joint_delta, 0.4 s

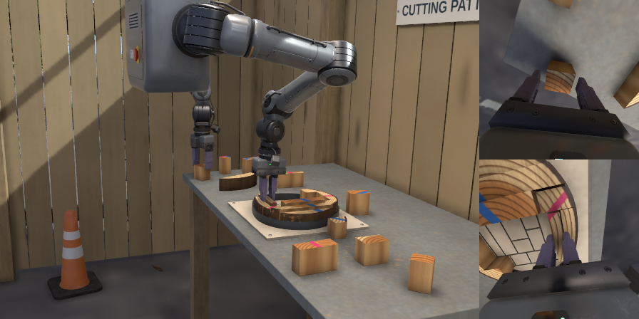R joints 79 11 -119 109 -64 -18 98, 299 -35 72, -2 0 -100, -100 3 2, 18. L joints 82 90 -127 111 -47 -15 -55, 252 492 61, 0 0 -100, 34 -94 0, 70. Torso joints 568. Base. Camera -337 -1415 520, 36 91 -21, 93 -36 1

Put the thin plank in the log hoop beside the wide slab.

R499499500497500501499540 L500500500500500500500473
